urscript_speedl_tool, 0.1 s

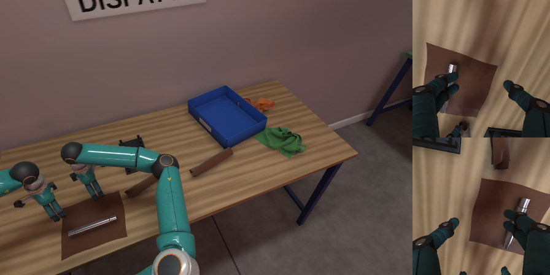R -438 864 550, -6 99 8, 60 10 -79, 79, tips 0 -49 145, 12 48 147, -12 48 147. L -551 861 465, -6 100 8, -61 -10 78, 80, tips 0 49 145, 12 -48 147, -12 -48 146. Base. Camera 977, 1 72 69, 100 -1 0

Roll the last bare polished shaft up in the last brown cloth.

speedl(in_tool([0.000, 0.052, -0.005, -0.04, 0.01, 0.07]), a=5) # right
rq_move(140) # right
set_thumb([0.000, 0.025, 0.000]) # right
set_index([0.000, -0.025, 0.000]) # right
set_middle([0.000, -0.025, 0.000]) # right
speedl(in_tool([0.000, -0.045, -0.002, 0.05, -0.01, 0.07]), a=5) # left
rq_move(139) # left
set_thumb([0.000, -0.020, 0.000]) # left
set_index([0.000, 0.025, 0.000]) # left
set_middle([0.000, 0.031, 0.000]) # left
set_base([0.000, 0.000, 0.00])
